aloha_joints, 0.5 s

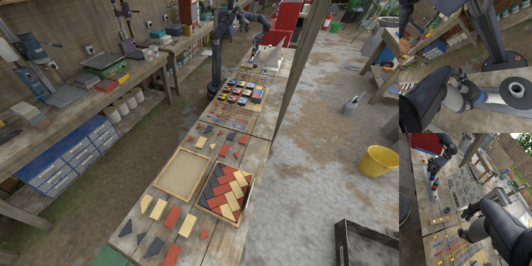R joints 14 80 33 97 109 -107 -29, 372 -481 423, 0 1 -100, 71 71 0, 27, tips 15 26 124, 23 68 126, 7 68 125, -10 40 66, -21 39 59. L joints 79 18 -87 82 117 -86 -88, 439 -2 163, -1 -1 -100, 86 51 -1, 48, tips 17 -14 124, 24 -78 125, 6 -78 125, -10 -43 56, -22 -42 50. Torso joints 732. Base. Camera 863 -2421 959, -34 60 -72, 89 45 -5
[1.379, 0.316, -1.524, 1.431, 2.048, -1.495, -1.537, 0.50, 0.017, -0.014, 0.124, 0.024, -0.078, 0.125, 0.006, -0.078, 0.125, -0.010, -0.043, 0.056, -0.022, -0.042, 0.050, 0.241, 1.394, 0.580, 1.687, 1.897, -1.871, -0.501, 0.28, 0.015, 0.026, 0.124, 0.023, 0.068, 0.126, 0.007, 0.068, 0.125, -0.010, 0.040, 0.066, -0.021, 0.039, 0.059, 0.732, 0.000, 0.000, 0.000]

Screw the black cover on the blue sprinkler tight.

[1.399, 0.537, -1.581, 1.756, 1.838, -1.000, -0.755, 0.64, 0.016, -0.009, 0.124, 0.024, -0.085, 0.126, 0.006, -0.085, 0.125, -0.010, -0.041, 0.060, -0.022, -0.041, 0.053, 0.241, 1.390, 0.582, 1.685, 1.895, -1.873, -0.503, 0.29, 0.015, 0.026, 0.124, 0.023, 0.068, 0.126, 0.007, 0.068, 0.125, -0.010, 0.040, 0.065, -0.021, 0.039, 0.059, 0.733, 0.000, 0.000, 0.000]
